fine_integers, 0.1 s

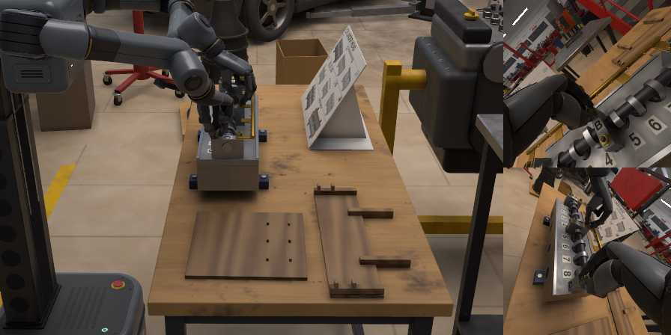R 518 -272 186, 4 5 -100, 52 85 6, 3, tips 17 39 122, 24 58 124, 6 58 124, -13 40 60. L 575 -62 191, 7 0 -100, -99 11 -7, 4, tips 17 -38 123, 25 -59 124, 6 -59 124, -13 -40 62. Base. Camera 618 -1826 865, 0 89 -45, 100 1 0
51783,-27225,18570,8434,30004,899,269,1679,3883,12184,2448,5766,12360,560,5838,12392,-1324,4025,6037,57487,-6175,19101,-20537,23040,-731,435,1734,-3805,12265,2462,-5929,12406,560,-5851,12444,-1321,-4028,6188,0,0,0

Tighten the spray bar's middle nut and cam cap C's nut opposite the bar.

51823,-27228,18659,11708,28836,911,0,2055,6052,11201,2349,4532,11872,560,4579,11789,-1323,4075,5829,57511,-6225,19183,-17899,25268,-863,0,1866,-5479,11573,2362,-5175,12105,560,-4849,11946,-1321,-4027,5891,-5,0,-1
